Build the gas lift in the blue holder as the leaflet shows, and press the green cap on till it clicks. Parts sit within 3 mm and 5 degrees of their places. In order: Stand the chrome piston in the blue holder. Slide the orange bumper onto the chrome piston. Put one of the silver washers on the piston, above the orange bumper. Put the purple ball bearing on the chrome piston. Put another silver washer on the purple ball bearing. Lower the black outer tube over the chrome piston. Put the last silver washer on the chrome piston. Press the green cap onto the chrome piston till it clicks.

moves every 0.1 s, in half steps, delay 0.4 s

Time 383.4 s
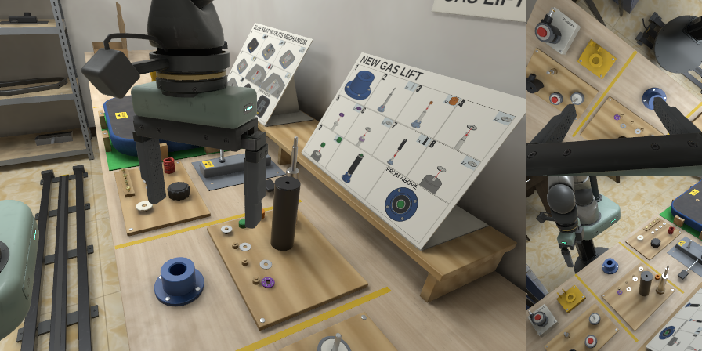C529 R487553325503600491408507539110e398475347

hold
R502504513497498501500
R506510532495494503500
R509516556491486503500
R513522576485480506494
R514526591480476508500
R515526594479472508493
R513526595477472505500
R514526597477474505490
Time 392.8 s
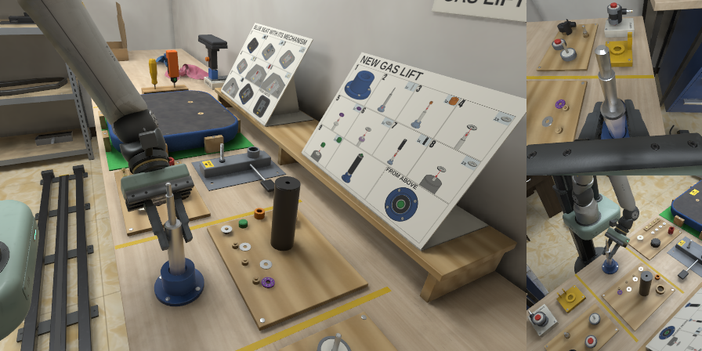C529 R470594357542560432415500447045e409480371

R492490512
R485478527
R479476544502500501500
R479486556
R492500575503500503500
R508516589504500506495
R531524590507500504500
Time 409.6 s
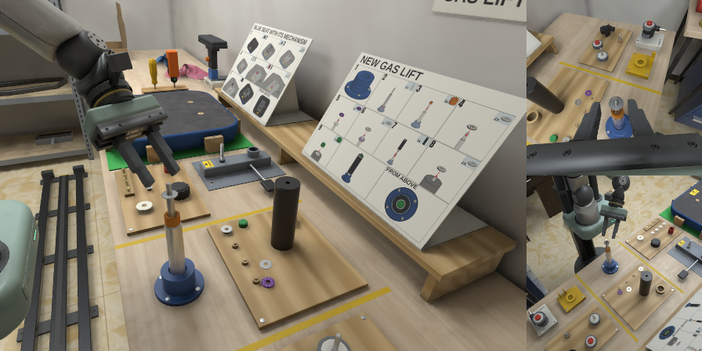C529 R465566365559566454438500421037e372472351

R566572511502496501500
R566574497502496501500
R564576485500496500500
R564576479500496500500
R561574474500494500500
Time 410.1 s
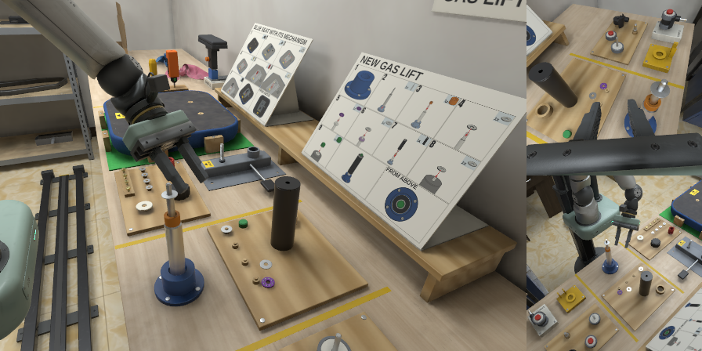C529 R478581375559567455440500420037e396475363

R558572471
R550564470503496499500
R542554474503496499500
R530536480
R519522487
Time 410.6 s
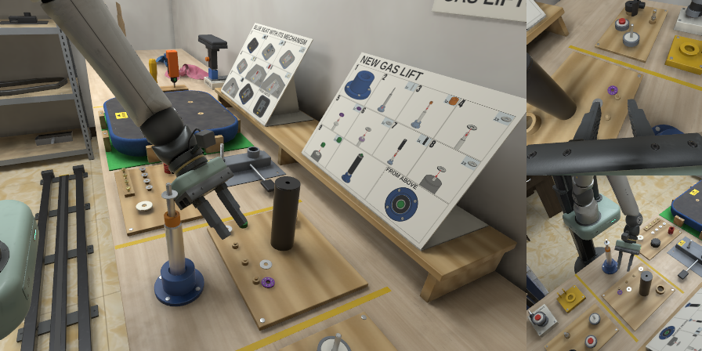C529 R496602369561567457443499418037e420485370

R509510492
hold
hold
hold
R511512493
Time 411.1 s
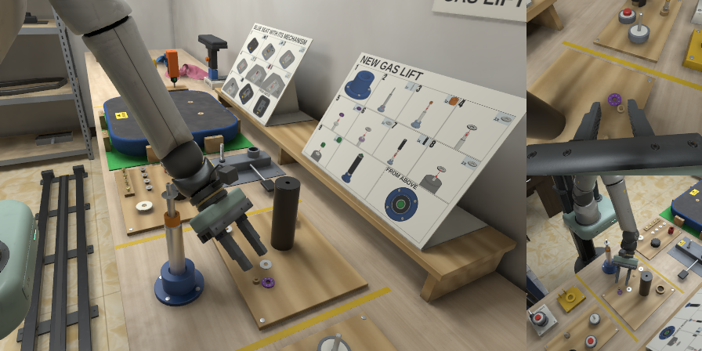C529 R503611364562567459444500417037e429491371

R521524486
R527528482
R525526483
R519522487
R513512494e515512492
R506504496
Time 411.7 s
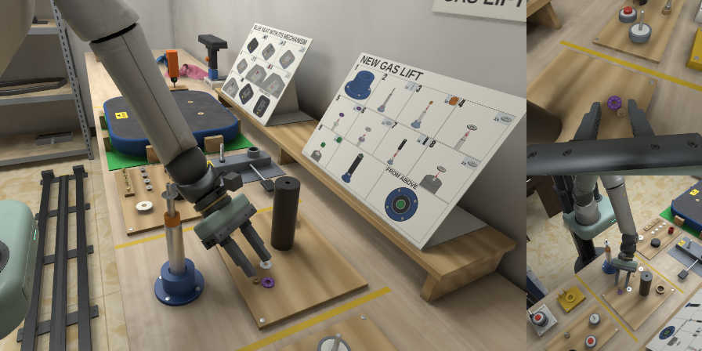C529 R506614362562567459444500417037e434494371

hold
hold
R499500502500500500463
hold
R500500500
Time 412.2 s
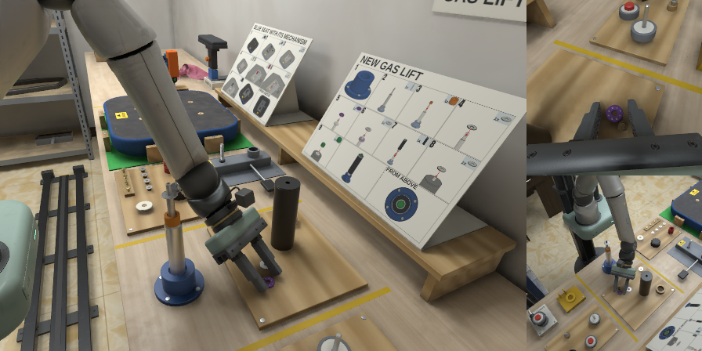C529 R510618360562567459444500417037e438497370

hold
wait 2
R499484502
R497464503
R489442509
R478428516500502500500
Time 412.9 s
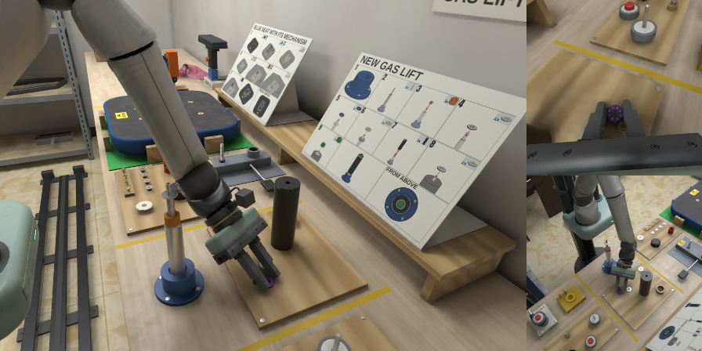C529 R510618360562567459444500417024e438497370

R467418523500506500500
R462416525499506502500
R456416523499504502500
R454416516500504500500
R451416509
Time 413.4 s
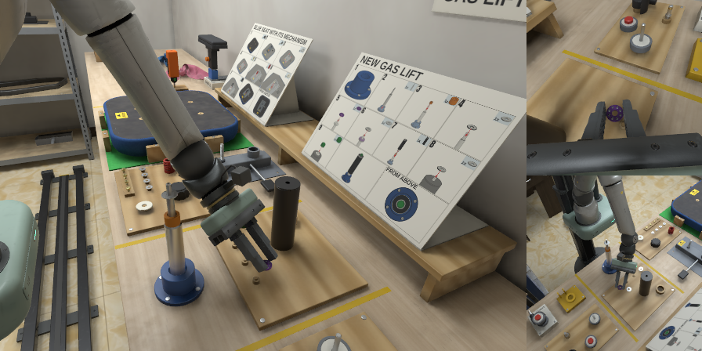C529 R506604363562567458443501418024e424487368

R446418499498502499500
R441424489
R436430483
R434436478
R435446474
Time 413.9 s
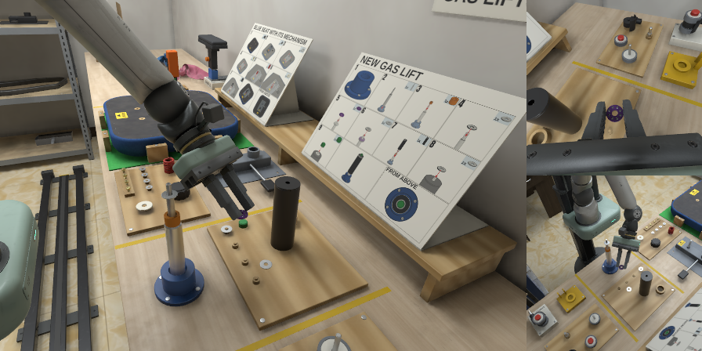C529 R493580367560567456441500419024e400476361

R441464474
R450482479
R469500485
R485512493
R494512498
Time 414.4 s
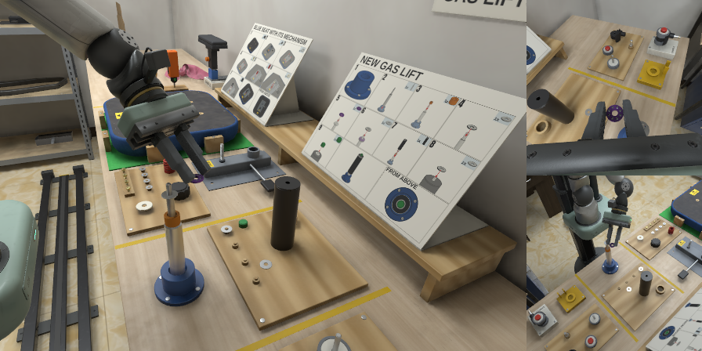C529 R475563362560567456441500420024e373472351

R498504499
hold
hold
R500506500
R502510501
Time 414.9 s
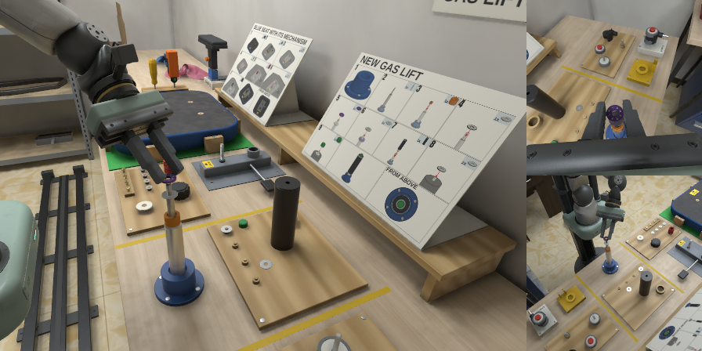C529 R469563359560567455440500420024e369473349

R502514501502498501500
R500514500
R501514498501500503500
R501516498
R501518498
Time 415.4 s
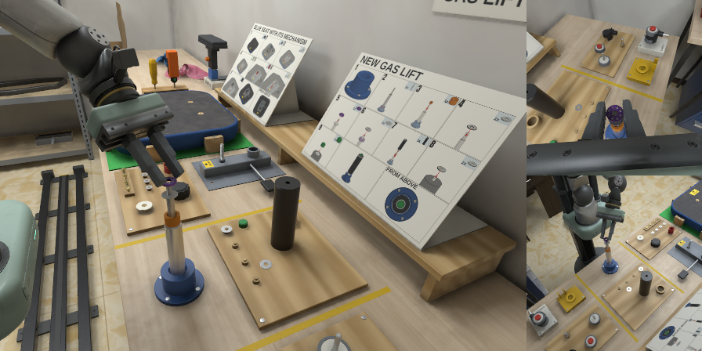C529 R469565359560567456441500419024e370472350

R501520498
R501520498
R501520498
R501522498
R501522498
